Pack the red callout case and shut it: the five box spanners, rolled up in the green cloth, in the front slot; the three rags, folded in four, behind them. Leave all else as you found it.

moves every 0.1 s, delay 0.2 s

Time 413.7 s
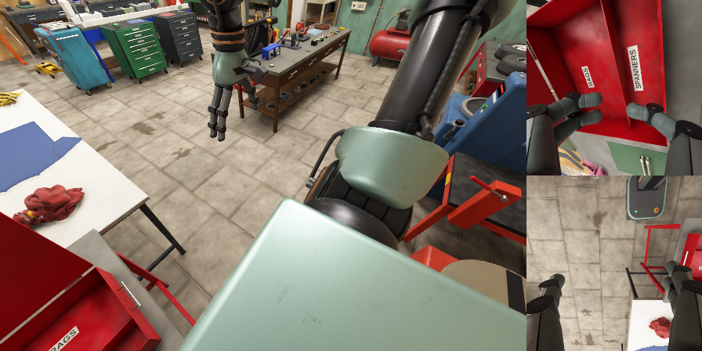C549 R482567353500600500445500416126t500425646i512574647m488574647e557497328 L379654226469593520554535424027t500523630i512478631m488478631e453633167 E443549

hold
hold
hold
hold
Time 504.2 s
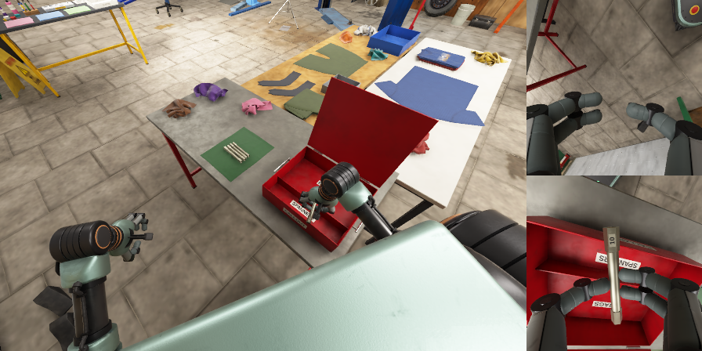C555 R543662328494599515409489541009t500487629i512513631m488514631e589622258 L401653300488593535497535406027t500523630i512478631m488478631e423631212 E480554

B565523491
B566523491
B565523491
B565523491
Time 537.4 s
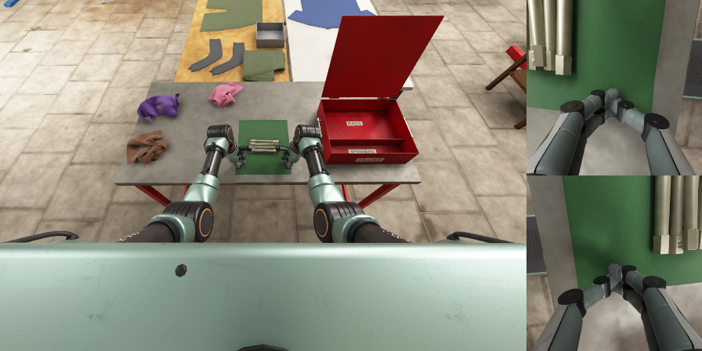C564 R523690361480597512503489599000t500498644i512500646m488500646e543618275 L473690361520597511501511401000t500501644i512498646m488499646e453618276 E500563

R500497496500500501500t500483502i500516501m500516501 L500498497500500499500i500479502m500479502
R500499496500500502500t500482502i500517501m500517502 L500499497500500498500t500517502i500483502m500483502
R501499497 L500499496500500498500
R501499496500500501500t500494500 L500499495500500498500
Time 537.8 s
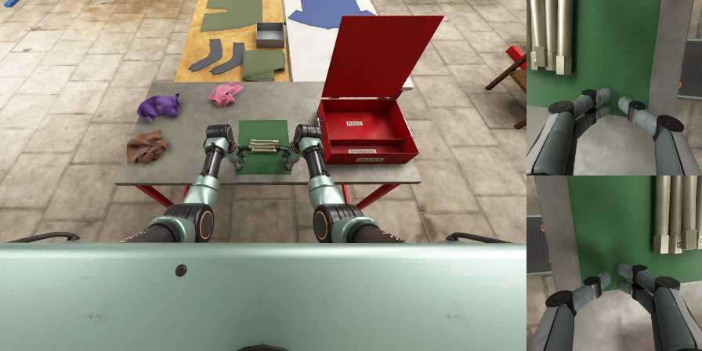C564 R523689359479597512503489599017t500482645i512516646m488516646e543619274 L473689360521597511501511401020t500520645i512482646m488482646e453619275 E500563

R500499495500500502500m500503500 L499499495500500498500
R500500494 L499499495
R500499495500500501500 L499499495500500499500
R500499497500500501500
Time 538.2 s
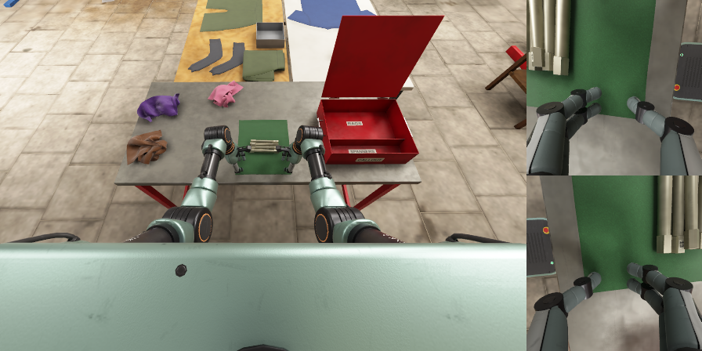C564 R523689358477597512504489599033t500474646i512525646m488525647e543620272 L473689358523597511502511401033t500526646i512475647m488475647e452620273 E500563

R500499498500500501500 L499499498500500499500
R500501498 L499501498
R500502498 L500502498
R500503499 L500503499
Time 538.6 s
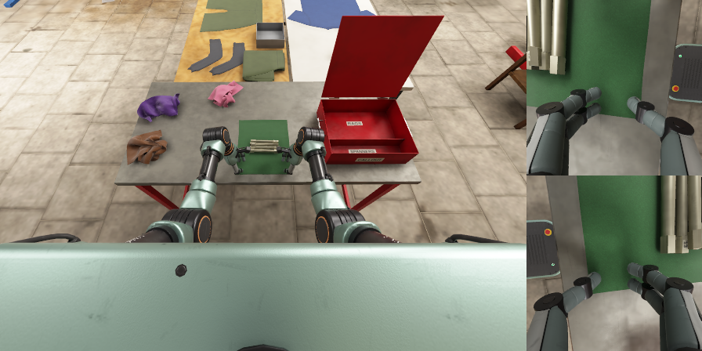C564 R523689357475596511504489599034t500474646i512525646m488525647e544620271 L473689357525596511502511401033t500526646i512475647m488475647e451620272 E500563

R500503499 L500503499
R500503499 L500503499
R500503499 L500503499
R500503499 Lt500501500
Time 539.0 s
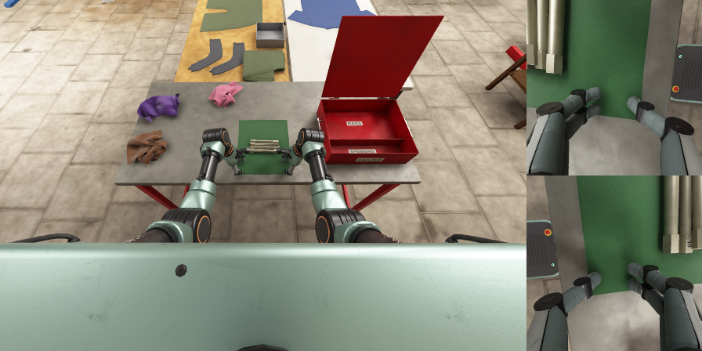C564 R523690357475596511504489599033t500474645i512525646m488525647e544620272 L473691357525596511502511401033t500526645i512475647m488475647e451620273 E500563

R500503500 L500503500
hold
Rt500498501
hold
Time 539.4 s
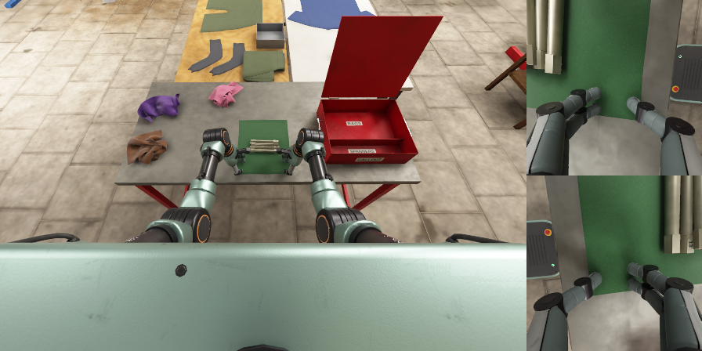C563 R523691358475596511504489599033t500475645i512525646m488525647e544620273 L473691358525596511502510401033t500525645i512475647m488475647e451620274 E500563

Rt500501501i500498500m500498500 Lt500499501i500502500m500502500
R500503500501500500500t500503499i500497499m500496499 L500503500501500500500t500497500i500504499m500504499
R500503501502500500500t500510497i500492498m500491497 L500503501502500500500t500492498i500508498m500508498
R500503502t500517494i500487496m500486496 L500503502502499500500t500484495i500513496m500514496
R500502502502500500500t500516494i500487496m500487496 L500502502502499500500t500483494i500514496m500514496
R500500502503501500500t500516494i500486496m500486496 L500500502503500500500t500483493i500514495m500514495
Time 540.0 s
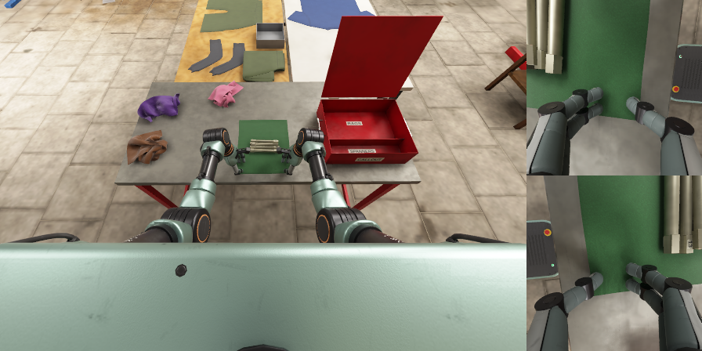C563 R523691358475596512504489599021t500481643i512520645m488519645e544620273 L473691358525596511502511401023t500521644i512481646m488481646e451620274 E500563

Rt500510497 L500499500503500500500t500492498i500508498m500508498
R500498499502501500500t500489507i500507504m500507504 L500498499503499500500t500496500i500505499m500505499
R500498500503500500500t500485508i500510505m500511505 L500499499502499500500t500514507i500489505m500489505
R500499500502500500500 L500499500t500513507
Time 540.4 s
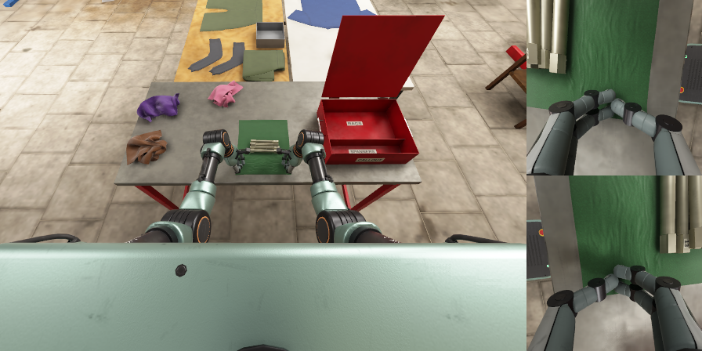C564 R523692358475596515505486599000t500497638i512506642m488506642e544621271 L473691359525596515503515401000t500504638i512494642m488494642e451621271 E500563

Rt500493503 L500499500501500500500t500511505
Rt500494503m500502501 Lt500506503
Rt500493503 Lt500506503
Lt500507502
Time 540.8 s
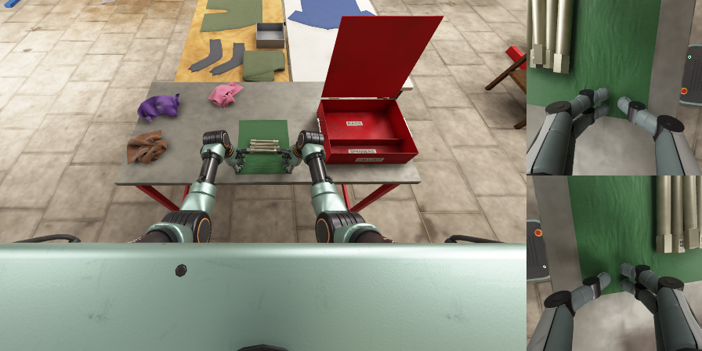C564 R523691359475595517505483598012t500486644i512516646m488516646e544621271 L473691359525595517504517401012t500513644i512484646m488484646e451621271 E500563

R500500498t500492502 L500499498t500508502
R500498497t500488502i500504500m500503500 L500497497t500512502i500496500m500496500
R500496495t500479501i500513500m500512500 L501495496t500521501i500488500m500488500
R500494494t500479500 L501494495t500520500i500488500m500488500
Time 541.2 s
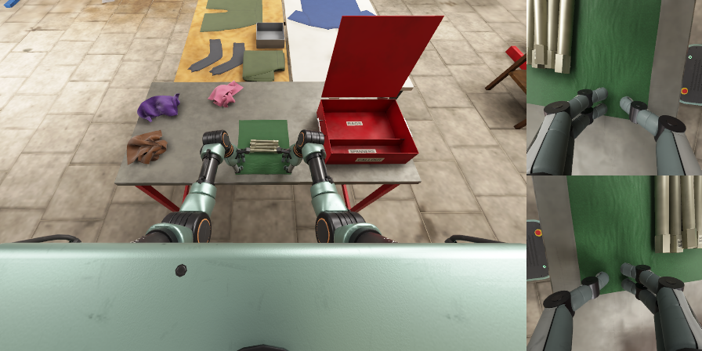C564 R523690359475595517505484599019t500481645i512517646m488517647e544621270 L473690359525595517504517401019t500519645i512483646m488483646e451621271 E500563

R500495494500500501500t500483499 L500495494500500499500t500513499
R500497493t500498500 L500497492t500499499
R500498491499500501500t500507500 L499498492499500499500t500494500
R500498490499500502500t500509500 L500498491499500498500t500493500
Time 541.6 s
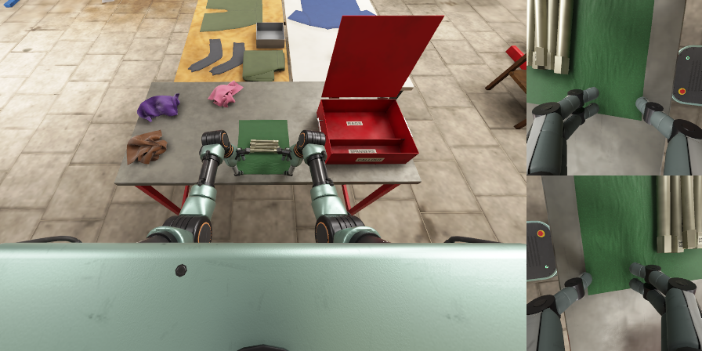C564 R523689356475595517505484599050t500461646i512528646m488528647e544622268 L473689357526595517504516401048t500537645i512471646m488471646e452622268 E500563

R500499490 L499499490
R500499490 L500500489500501499500
R500498492500499501500 L500499492500501499500
R500500493 L500499493
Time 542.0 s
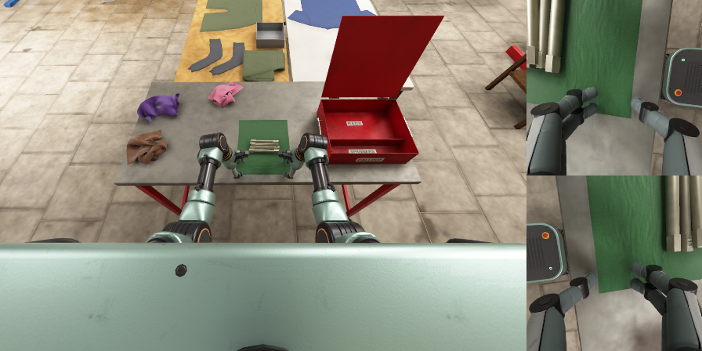C564 R523688353473595516505485599042t500469646i512529646m488529647e543624264 L473689353528595516504515401042t500530645i512471646m488471646e451624265 E500563

R500502496 L500500497
R500502499 L500503499
R500503500 L500504499
R500503500 L500503499
